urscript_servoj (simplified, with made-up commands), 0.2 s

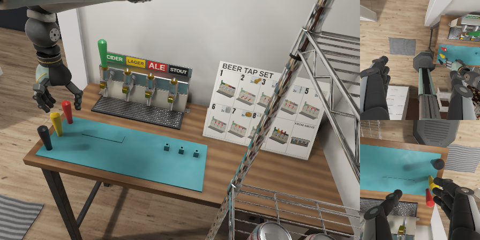R joints 85 32 -110 113 -71 -12 68, 424 -138 163, -1 -1 -100, -19 98 -1, 65, tips 0 -48 146, 23 37 147, 0 35 147, -23 36 147. L joints 143 19 -128 93 -72 48 -115, 536 145 543, 0 0 -100, 0 -100 0, 126, tips 0 76 145, 23 -74 147, 0 -74 147, -23 -74 147. Torso joints 898. Base. Camera -111 -552 671, 75 5 -66, 17 -98 12
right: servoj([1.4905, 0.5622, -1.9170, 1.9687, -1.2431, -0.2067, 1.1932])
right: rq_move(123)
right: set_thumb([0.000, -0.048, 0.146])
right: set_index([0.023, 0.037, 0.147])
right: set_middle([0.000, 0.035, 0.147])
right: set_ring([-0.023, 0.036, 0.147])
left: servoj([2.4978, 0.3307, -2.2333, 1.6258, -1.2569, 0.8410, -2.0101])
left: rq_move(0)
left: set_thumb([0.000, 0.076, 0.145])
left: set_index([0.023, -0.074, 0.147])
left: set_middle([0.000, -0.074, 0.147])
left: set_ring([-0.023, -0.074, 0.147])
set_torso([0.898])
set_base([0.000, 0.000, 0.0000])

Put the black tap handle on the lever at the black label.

right: servoj([1.4656, 0.4936, -1.9468, 2.0196, -1.2276, -0.2580, 1.4206])
right: rq_move(148)
right: set_thumb([0.000, -0.038, 0.146])
right: set_index([0.023, 0.032, 0.147])
right: set_middle([0.000, 0.031, 0.147])
right: set_ring([-0.023, 0.031, 0.147])
left: servoj([2.4963, 0.3309, -2.2330, 1.6263, -1.2558, 0.8395, -2.0090])
set_base([0.000, 0.000, 0.0001])
